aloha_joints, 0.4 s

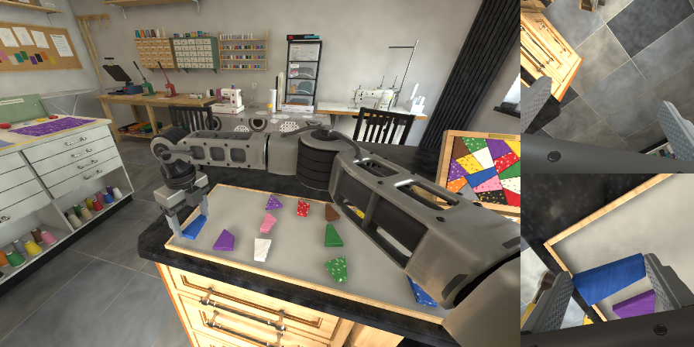R joints 90 8 -91 64 -90 89 22, 524 -17 56, 0 -1 -100, 57 -82 1, 74. L joints 15 141 33 99 -24 115 -145, 218 263 433, 0 0 -100, 0 100 0, 110. Torso joints 450. Base. Head -23 31. Camera 123 -35 413, 79 -34 -51, -39 -92 0
[0.257, 2.455, 0.584, 1.731, -0.422, 2.007, -2.527, 1.00, 1.574, 0.139, -1.594, 1.123, -1.566, 1.557, 0.381, 0.68, 0.450, 0.000, 0.000, 0.000, -0.403, 0.535]

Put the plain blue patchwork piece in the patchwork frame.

[0.257, 2.455, 0.584, 1.731, -0.422, 2.007, -2.526, 1.00, 1.578, 0.154, -1.592, 1.149, -1.564, 1.560, 0.396, 0.62, 0.450, 0.000, 0.000, 0.000, -0.403, 0.535]
